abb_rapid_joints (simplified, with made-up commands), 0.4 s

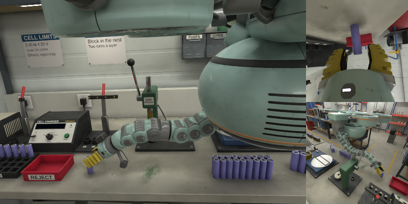R joints -112 13 2 15 -17 -15 23, 113 569 989, -3 84 -54, -100 -4 -1, 49. Torso joints 717. Camera -505 167 1410, 93 22 -29, 21 -98 -5
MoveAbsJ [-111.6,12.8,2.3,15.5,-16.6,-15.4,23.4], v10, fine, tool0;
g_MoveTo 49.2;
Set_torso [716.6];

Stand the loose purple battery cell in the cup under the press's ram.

MoveAbsJ [-112.2,15.5,3.0,10.0,-20.2,-10.9,28.9], v80, fine, tool0;
g_MoveTo 47.8;
